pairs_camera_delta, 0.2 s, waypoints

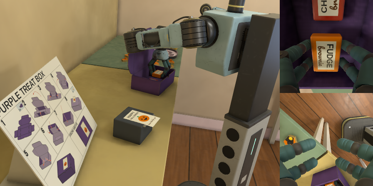R 362 -282 1684, -8 91 40, 60 37 -71, 29, tips 19 -23 109, 19 23 109, -19 23 109, -19 -23 109. L 102 -111 1514, -8 92 39, -90 -24 36, 44, tips 19 30 130, 19 -31 131, -19 -31 131, -19 30 131. Base. Camera 1406, 8 -91 -40

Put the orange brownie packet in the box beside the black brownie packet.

R: position x=+0 y=+0 z=+0 grip=-1 thumb thumb_x=+0 thumb_y=+0 thumb_z=-1 index index_x=+0 index_y=+0 index_z=+0 middle middle_x=+0 middle_y=+0 middle_z=+0 ring ring_x=+0 ring_y=+0 ring_z=+0 | L: position x=-5 y=+34 z=+16 rotation rx=+0.5 ry=+0.3 rz=+0.0 grip=-15 thumb thumb_x=+0 thumb_y=-8 thumb_z=-2 index index_x=+0 index_y=+13 index_z=-3 middle middle_x=+0 middle_y=+13 middle_z=-3 ring ring_x=+0 ring_y=-13 ring_z=-3 | base forward=+0 left=+0 turn_left=+0.0
